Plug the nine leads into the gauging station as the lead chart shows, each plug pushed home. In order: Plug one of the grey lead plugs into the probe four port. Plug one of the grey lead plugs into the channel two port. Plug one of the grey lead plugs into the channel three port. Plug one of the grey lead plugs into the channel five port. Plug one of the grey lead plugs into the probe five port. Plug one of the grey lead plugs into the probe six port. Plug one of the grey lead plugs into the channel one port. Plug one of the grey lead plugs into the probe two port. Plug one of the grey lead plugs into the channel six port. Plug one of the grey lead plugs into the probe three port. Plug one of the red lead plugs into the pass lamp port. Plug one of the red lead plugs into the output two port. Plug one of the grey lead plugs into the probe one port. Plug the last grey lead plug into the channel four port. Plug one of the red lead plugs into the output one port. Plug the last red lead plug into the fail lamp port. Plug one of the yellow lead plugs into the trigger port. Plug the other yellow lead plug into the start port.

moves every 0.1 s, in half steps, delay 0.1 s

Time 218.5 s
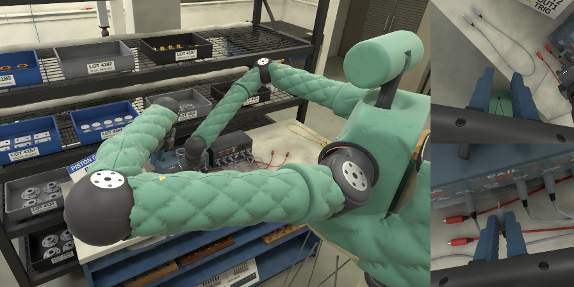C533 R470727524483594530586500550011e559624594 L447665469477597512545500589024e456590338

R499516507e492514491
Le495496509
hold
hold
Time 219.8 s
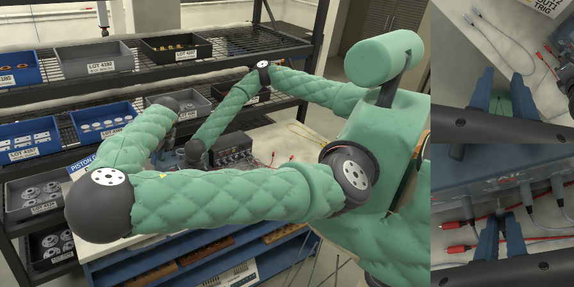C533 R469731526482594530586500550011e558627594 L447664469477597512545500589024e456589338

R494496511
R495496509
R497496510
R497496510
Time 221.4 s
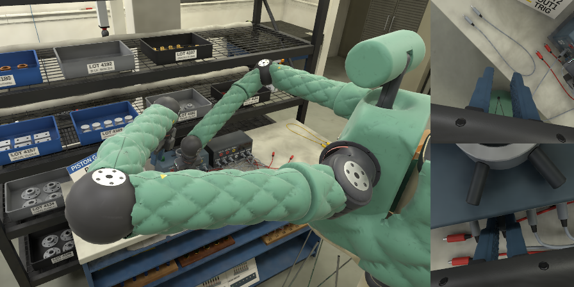C533 R466730531484595528586500552011e559626594 L448664469477597512545500589024e456589338

hold
R499498504
R503498500503500503512
hold
hold
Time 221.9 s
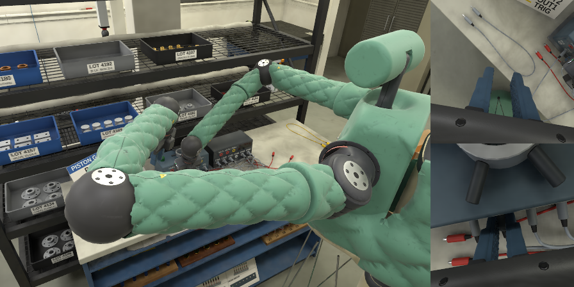C533 R466730531483594529586499552011e559626594 L447665469477597512545500589024e456589339

hold
hold
R504496498
hold
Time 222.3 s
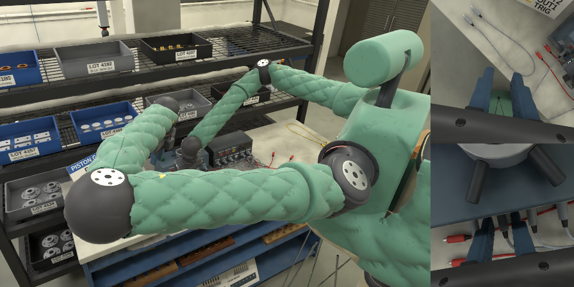C533 R466730531483594529586500552023e559626594 L447664469477597512545500589024e456589338

hold
hold
R507478495 L505512512500498500500
R513458490 L510528526500492497500
R533440491 L512552546502484494500
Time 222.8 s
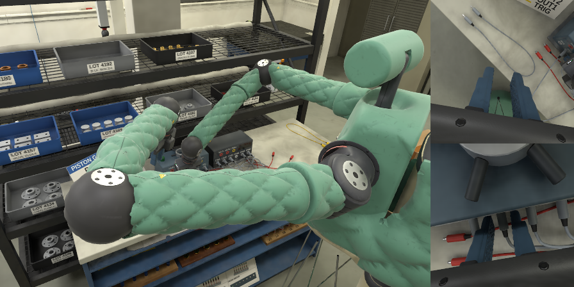C533 R467728530483594529586500552023e560624595 L448666470477597511544500590024e455589342

R558436499 L515570561506478492500
R591438518497500500500 L517586574509470489500e460522596
R613448536 L519594578510462488500e461528605
R623458555498500499500 L519596581513458487500e463538602
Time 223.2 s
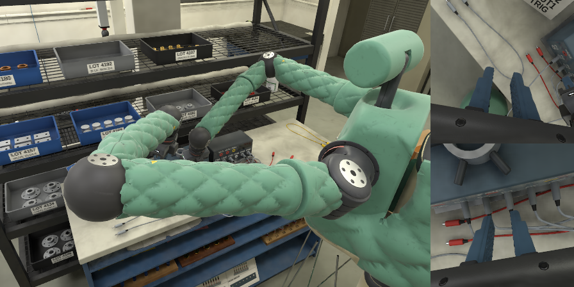C533 R480716531482594528585501552023e572616604 L450682483482598512527494596024e448592359

R621462563497500497500 L519596581515456489500e467550597
R616464573 L517594576515456489500e471556592
R613466580 L516596575516458490500e475562591
R608464589498500496500 L515596577518462491500e477568587
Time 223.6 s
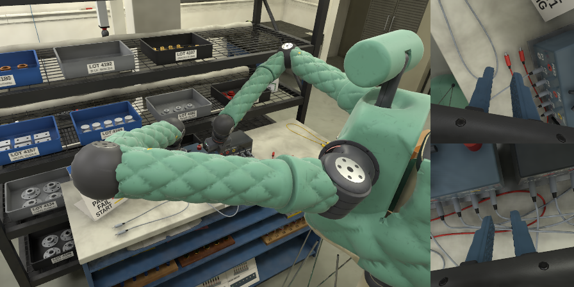C533 R501710542482595527585501552023e590612613 L453700497485598515499485599024e443599373

R604464594 L516594575516466493500e481570586
R599466597497502497500 L513582560511474496500e487564575
R598468599497502497500 L510572542508482499500e493554562
R593466605497500497500e658498519 L505554522506490499500
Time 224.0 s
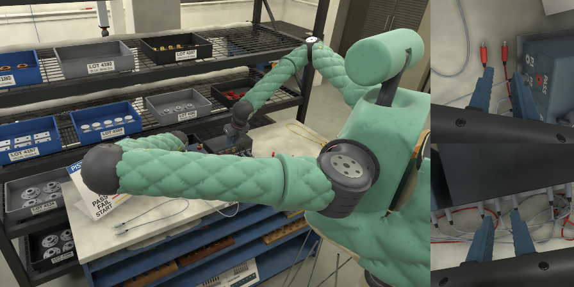C533 R521703561484595525585501552023e621607623 L456719512487597520475477594024e440611388

R588464607497500497500e657500510 L505536507
R582464611e645504500 L501514498
R576468612e636512493 L501506496
R566470611500500497500e614514488
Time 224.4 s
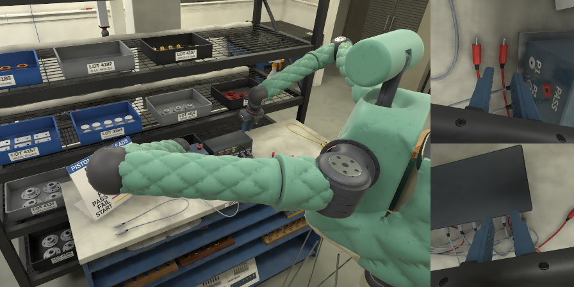C533 R541696586485596523585501552023e663607625 L457728515486597522471475592024e439616393

R556472611e600514486
R542474594498500499500
R533480576
R522484555 L500498497
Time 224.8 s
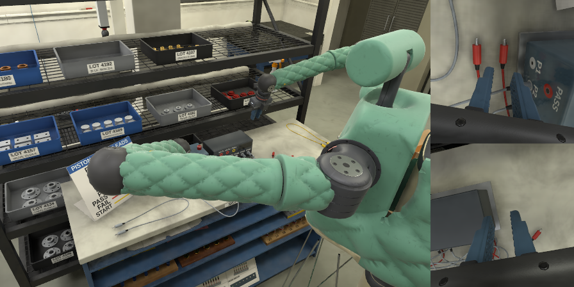C533 R552691605485596522585501552023e680610622 L456728515486596522471475592024e439616393

R515488536
R509492515
hold
hold
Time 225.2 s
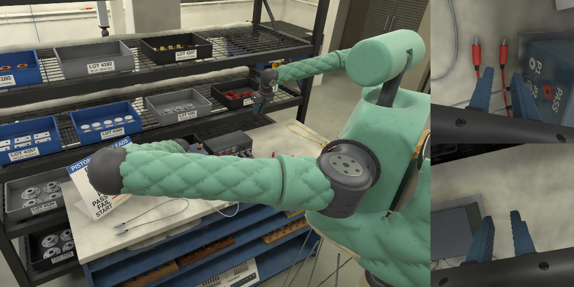C533 R555689614486597522585501552023e686612620 L456728515486597522471475592024e439616393

R500496497
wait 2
R499496494
R498496493
hold
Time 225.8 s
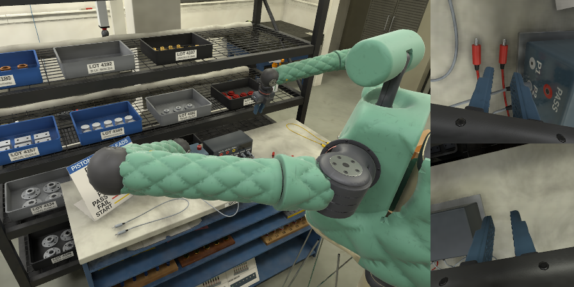C533 R555689614486597522585501552023e686612620 L456728515486597522471475592024e439616393

hold
hold
L494508498499498507500
L487522497497494516500
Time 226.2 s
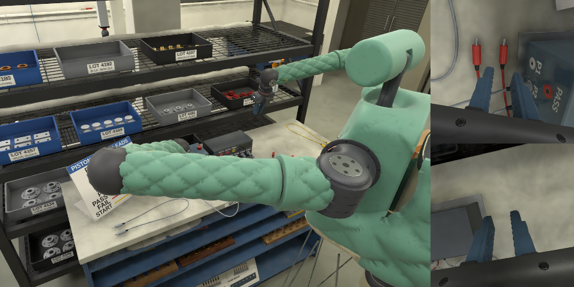C533 R555689614486597522585501552023e686612620 L456728515486596522471475592024e439616393

R500496497 L486532499495494519500
L484534500495494519500
L486530501494496516500
L492524501497496510500
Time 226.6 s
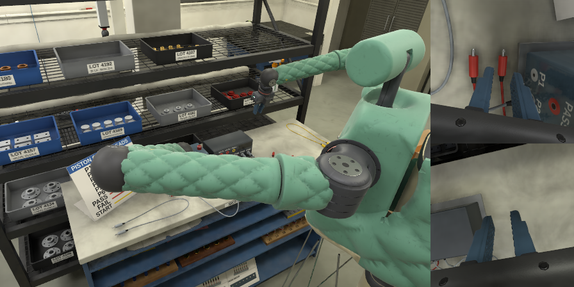C533 R555689614486597522585501552023e686612620 L453734515474595519471474592024e439618399

L496512499
L497506497500500503500
hold
L500500497500500500476
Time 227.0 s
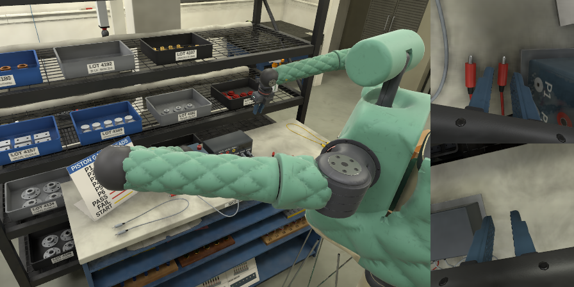C533 R555689614486597522585501552023e686612620 L452737516469594517470474592024e439620402

hold
hold
hold
hold
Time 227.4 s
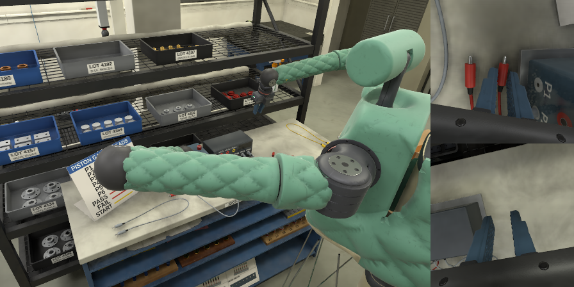C533 R555689614486597522585501552023e685612620 L452737516469594516470474592011e440621402

hold
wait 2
L495482488
L489464478500504500500
L488442474496524499500
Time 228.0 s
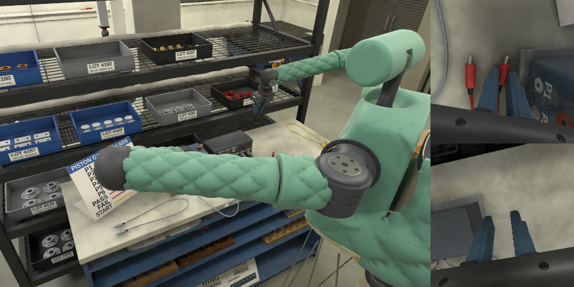C533 R555689614486597522585501552023e686612620 L451736515469594517471474592011e439619399

L491432477491550498500e504444473
Re486492504 L499428486486568499500
L505434494484576500500e506450489
L510436503483580502500e501484480
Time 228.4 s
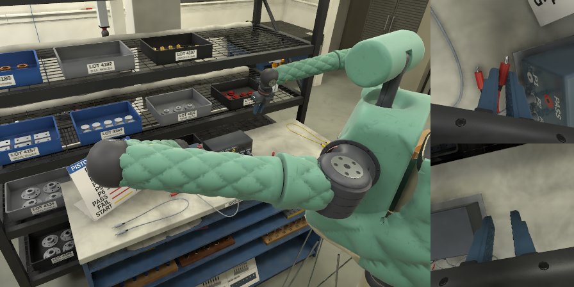C533 R555689613486597522585501552023e686612620 L450724511475595520499480598011e440609393

L513444506485582503500
L521452509486578504500
L530462514488572505500
L534476518489560507500
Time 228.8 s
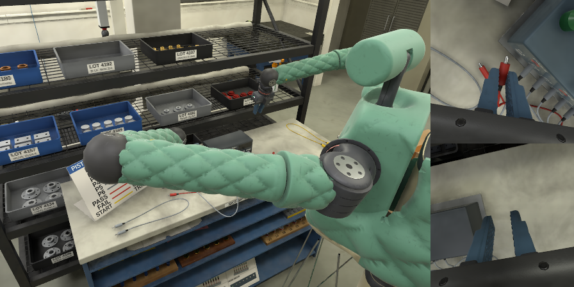C533 R555689614486597522585501552023e685611620 L452713513485597520552490585011e441603390

L529492519492548506500
L517518517495542506500e498508540
L504538511496534505500e498518543
L498544506497520503500
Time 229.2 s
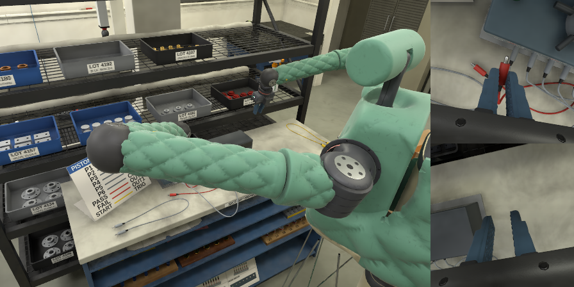C533 R555689614486597522585501552023e685611620 L458712517488597519580498560011e441601395

L495536503
L497518500
hold
L503496497
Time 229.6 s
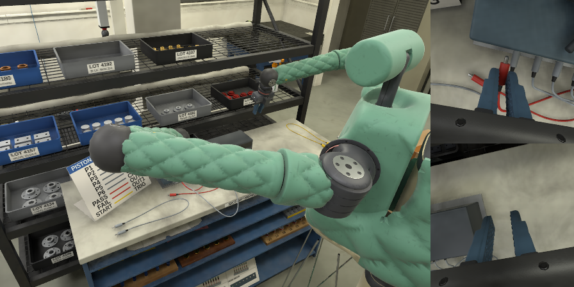C533 R555689614486597522585501552023e686611620 L457720519488597519585500553011e441604399

hold
hold
hold
L496498502
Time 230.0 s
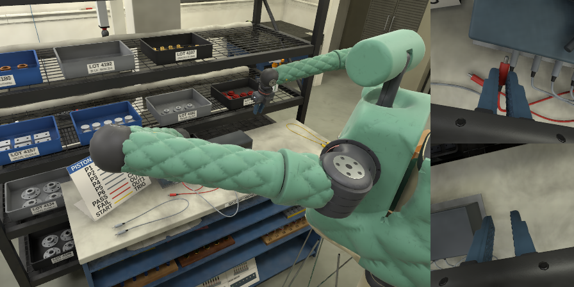C533 R555689614486597522585501552023e686611620 L457719519488597519585500553011e441604399

L493498505
L495498506
L495498506
L496496507
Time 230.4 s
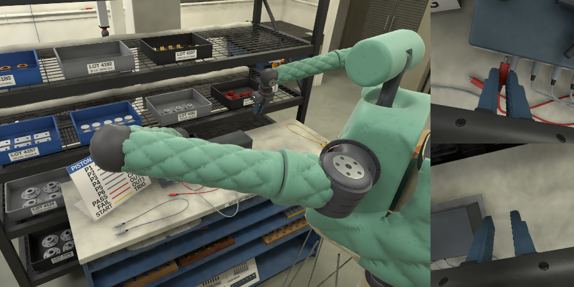C533 R555689614486597522585501552023e686611620 L456720520488597519585500553011e441605400

L495496506
hold
hold
hold
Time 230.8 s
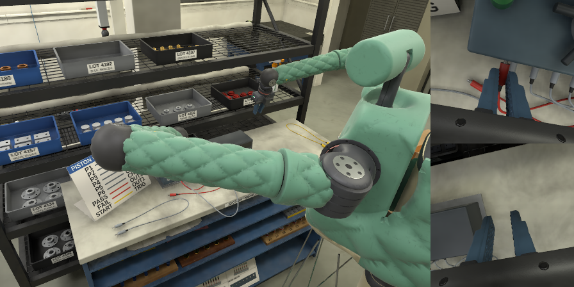C533 R555689614486597522585501552023e685611620 L456719521489598519585500553011e441605401

L495498506
L492498509
L491498514
L490498515
L490498512
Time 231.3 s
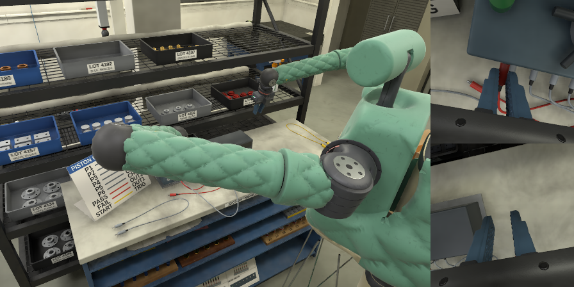C533 R555689613486596522585501552023e685611620 L455719522489598518585500553011e441605403

L494498508504502501500
hold
hold
hold
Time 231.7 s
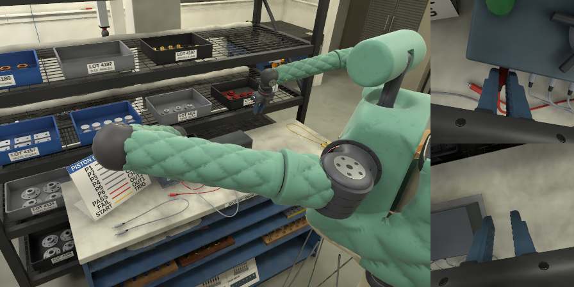C533 R555689614486597522585501552023e685611620 L455720523490598518585499552011e441605403

L497498503
L500498497503500503512
hold
hold
hold
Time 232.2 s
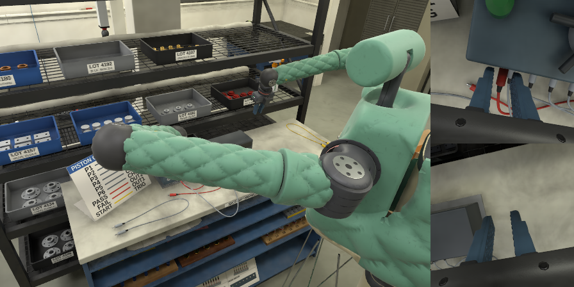C533 R555689614486597522585501552023e685611620 L454720523489598519585500552023e441605403

hold
hold
hold
hold
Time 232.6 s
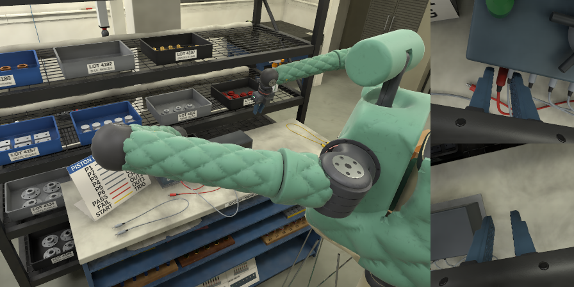C533 R555689614486596522585501552023e686611620 L455719523489597519585500552023e441605402

hold
L504478493
L507456488500496500500e503480497
L509440479498480499500e505468497
